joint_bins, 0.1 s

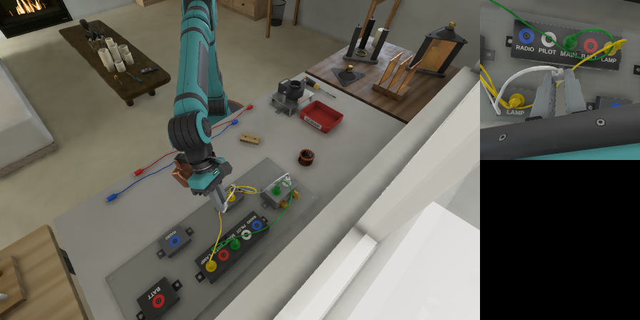R joints 45 15 86 19 55 112, 697 -552 943, 48 -10 -87, 21 -95 22, 13. Camera 952 -745 1533, -43 45 -78, 74 67 -1

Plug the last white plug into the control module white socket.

129 132 127 138 131 127 0
